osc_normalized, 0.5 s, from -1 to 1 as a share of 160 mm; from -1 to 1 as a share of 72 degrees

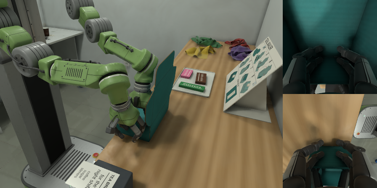R 552 -161 843, 5 27 -96, -100 3 -5, 31, tips 19 -23 147, 18 24 147, -18 24 147, -18 -24 147. L 554 -98 822, 1 -25 -97, 100 -2 1, 35, tips 18 26 147, 18 -26 146, -18 -28 148, -18 27 147. Base. Camera 783 -632 1317, -32 80 -51, 92 39 2

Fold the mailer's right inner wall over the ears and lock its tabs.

[0.017, -0.015, 0.258, 0.085, -0.004, 0.000, 0.81, 0.000, 0.044, 0.000, 0.000, -0.047, 0.000, 0.000, -0.044, 0.000, 0.000, 0.040, 0.000, 0.000, 0.000, 0.000, -0.002, -0.001, -0.001, 0.39, 0.000, 0.000, 0.000, 0.000, -0.007, 0.004, 0.000, 0.007, -0.008, 0.000, 0.000, 0.000, 0.000, 0.000, 0.000]
